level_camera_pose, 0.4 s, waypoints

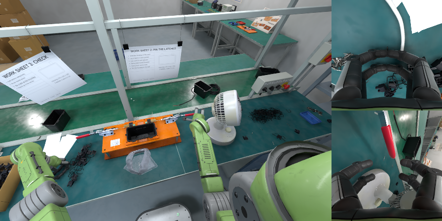R 208 679 530, 20 64 74, 16 -77 62, 56, tips 18 -36 136, 18 36 136, -18 36 136, -18 -36 136. L -591 792 228, 0 100 0, 49 0 87, 0, tips 18 7 130, 18 -6 130, -18 -6 130, -18 6 130. Base. Head -14 49. Camera 1539, 0 75 66, 100 0 0
R552670383520564574516423562056t500500500i500500500m500500500r500500500 L352698307500600500549500587000t500500500i500500500m500500500r500500500 B500500500 E500500

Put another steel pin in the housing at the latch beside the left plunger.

R552670383520564574516423562055t500501500 L352696307500600500549500587001t500497498i500505497m500505498r500495498 B501501500 E501499
